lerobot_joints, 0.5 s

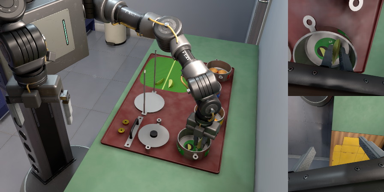R joints 147 30 -125 117 -66 41 -139, 441 -241 361, 0 0 -100, 76 65 0, 110. L joints 89 8 -120 44 -68 20 47, 668 209 30, 0 0 -100, 99 11 0, 17. Torso joints 739. Base. Camera 950 -485 867, -48 60 -64, 78 63 1
{"right_j1.pos": 147.0, "right_j2.pos": 30.0, "right_j3.pos": -125.5, "right_j4.pos": 117.4, "right_j5.pos": -65.6, "right_j6.pos": 40.8, "right_j7.pos": -139.4, "right_grip.pos": 100, "left_j1.pos": 89.1, "left_j2.pos": 7.7, "left_j3.pos": -119.5, "left_j4.pos": 44.1, "left_j5.pos": -67.7, "left_j6.pos": 20.2, "left_j7.pos": 47.0, "left_grip.pos": 15, "t1.pos": 739.2, "forward.pos": 0.0, "left.pos": 0.0, "turn_left.pos": 0.0}

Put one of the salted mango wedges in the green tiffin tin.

{"right_j1.pos": 147.0, "right_j2.pos": 30.0, "right_j3.pos": -125.5, "right_j4.pos": 117.4, "right_j5.pos": -65.6, "right_j6.pos": 40.9, "right_j7.pos": -139.4, "right_grip.pos": 100, "left_j1.pos": 88.5, "left_j2.pos": 7.4, "left_j3.pos": -119.6, "left_j4.pos": 43.6, "left_j5.pos": -67.3, "left_j6.pos": 20.1, "left_j7.pos": 46.9, "left_grip.pos": 25, "t1.pos": 739.2, "forward.pos": 0.0, "left.pos": 0.0, "turn_left.pos": 0.0}
